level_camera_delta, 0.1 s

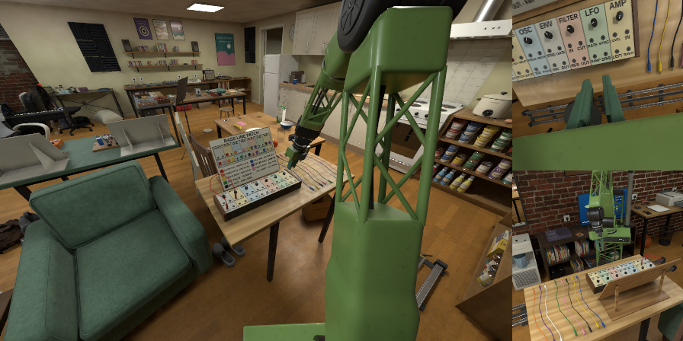R 179 490 733, -14 97 21, 83 0 56, 18. Base. Head -2 35. Camera 1493, 0 57 82, 100 0 0

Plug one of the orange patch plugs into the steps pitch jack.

R500500499 B530448502 E499500
